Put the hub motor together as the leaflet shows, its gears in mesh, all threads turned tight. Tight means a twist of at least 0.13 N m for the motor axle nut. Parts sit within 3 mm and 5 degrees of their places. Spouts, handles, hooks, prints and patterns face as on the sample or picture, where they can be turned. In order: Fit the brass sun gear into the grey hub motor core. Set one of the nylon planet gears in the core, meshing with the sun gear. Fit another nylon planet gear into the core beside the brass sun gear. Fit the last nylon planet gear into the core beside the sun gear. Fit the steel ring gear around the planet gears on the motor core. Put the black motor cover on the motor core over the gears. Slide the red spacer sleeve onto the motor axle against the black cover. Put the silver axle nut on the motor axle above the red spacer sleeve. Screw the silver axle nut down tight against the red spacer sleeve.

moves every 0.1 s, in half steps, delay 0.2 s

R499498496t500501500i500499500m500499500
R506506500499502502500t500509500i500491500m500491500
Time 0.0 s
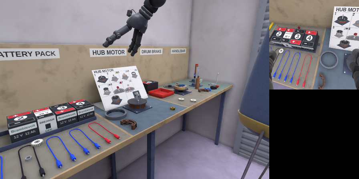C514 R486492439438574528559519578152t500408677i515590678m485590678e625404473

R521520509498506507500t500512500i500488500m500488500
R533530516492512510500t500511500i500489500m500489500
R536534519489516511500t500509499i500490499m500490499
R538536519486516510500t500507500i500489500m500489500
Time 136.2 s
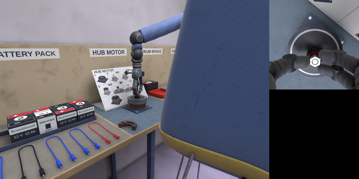C514 R505566493499600499526501597013t500482659i515517660m485517660e598439528

R501498498500500500500m500495500
R501496498i500500501m500495500
Ri500501500m500495500
Rt500501500i500499500m500498500
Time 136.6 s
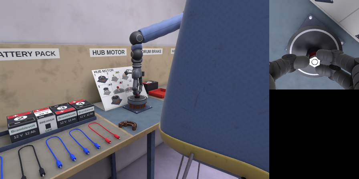C514 R505567494500600500524501597010t500480659i515512660m485512660e598439528

Rt500504498i500497498m500498498
R499498496500518500500t500506497i500495498m500497497
R499498496500554500500t500507497m500496497
R499496498500582500500i500495498e504506501
R499496498500594500500i500494497m500494497
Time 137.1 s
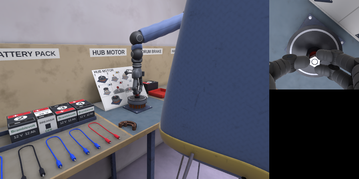C514 R505567494500600499529501596008t500482658i515512660m485511660e598439528

R499496498500594500500t500507497
R499498498500594500500e507508502
R499496498500592500500i500494497m500493497
R500496500500594500500e502506499
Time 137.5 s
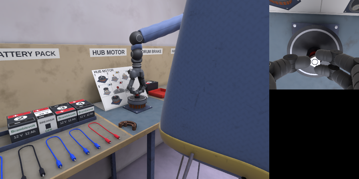C514 R505567494500600500582500558006t500482658i515511660m485511660e598441529

R500498500500594500500
R500496500500596500500
R500498500500596500500e507508502
R500498500500598500500
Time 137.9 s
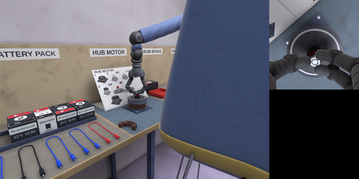C514 R505567494500600500600500492005t500483658i515511660m485510660e598442529

R502498499500598500500e502506499
R502498499500598500500
R502498499500600500500
R502498499500598500500e504508501
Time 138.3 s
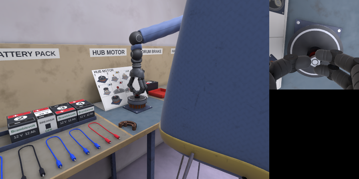C514 R505567494500600500569500428005t500483658i515511660m485510660e599443529

R501498498500598500500
R501498498500598500500
R503498497500596500500e506508500
R503498497500596500500
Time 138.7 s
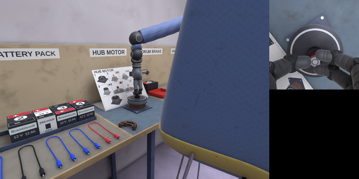C514 R505567494500600500502500400005t500483658i515511660m485510660e599444529

R501498498500596500500e509508502
R501498498500594500500
R501498498501594502500e508506500
R501498496501594502500
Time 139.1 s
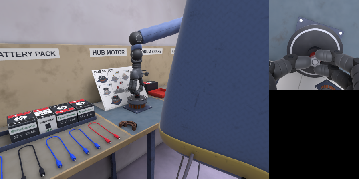C514 R506567494501600500436501423005t500483658i515511660m485510660e599446529

R501498496498594501500
R501498496498594501500e511508501
R501498496500594500500
R501498496500594500500
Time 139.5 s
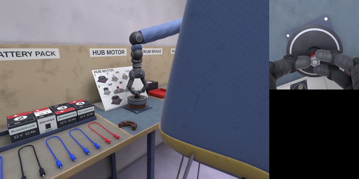C514 R506567494500600500402500482005t500483658i515511660m485510660e600447529

R501498496500594500500e506510500
R501498496500590500500t500506497i500495498m500495498
R499498496500562500500t500502499i500498499m500498499e504504501
R499498496501530502500t500499500i500501500m500501500
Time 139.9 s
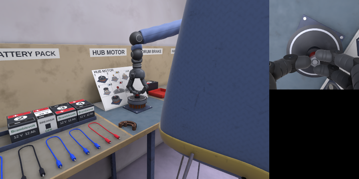C514 R506567494501600500414501551005t500483658i515511660m485510660e600448530

Rt500498500i500502500m500502500
R501498498500502500500t500497500i500503500m500503500
Rt500496500i500504500m500504500
Rt500494500i500509500m500510500
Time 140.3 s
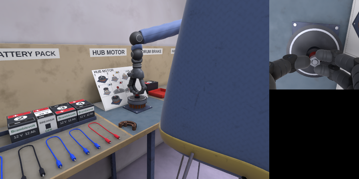C514 R506567494500600500432500574008t500481658i515512660m485511660e601449530

Rt500498500i500509500m500511500
R501498496i500509500m500510500
Ri500503500m500504500
Rt500501500i500499500m500499500
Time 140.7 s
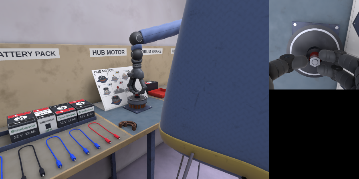C514 R506567494500600500433501574021t500476658i515519660m485519660e601449530

R499496498500482500500
R499496498500444500500e506498500
R499498498500416500500
R501498498500408500500m500499500e499496498
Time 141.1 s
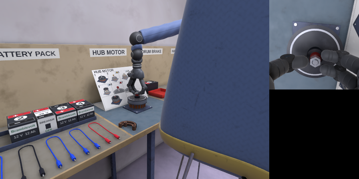C514 R506567494500600499432501573022t500477658i515522660m485523660e601449530

R502496499502408499500
R500496500502406499500
R499496498500406500500e502496499
R499496498500406500500
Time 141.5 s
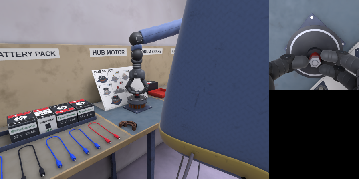C514 R506567494500600500401500512021t500478658i515521660m485521660e600447529

R499496498502406499500
R501498498502406499500e502496499
R499498498500406500500
R499496498500406500500
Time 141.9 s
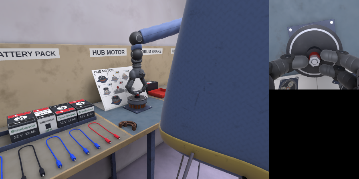C514 R506567494500600500416500445021t500478658i515521660m485521660e600447529

R499496498502404499500e498496499
R499496498502404499500
R498496499500406500500e499494498
R499498498500406500500
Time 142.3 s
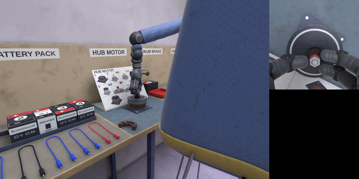C514 R506567494500600500472500404021t500478658i515521660m485521660e599445529

R499496496502406499500
R499496496502406499500e500498500
R499496496502408499500
R499496496500408500500e504494499
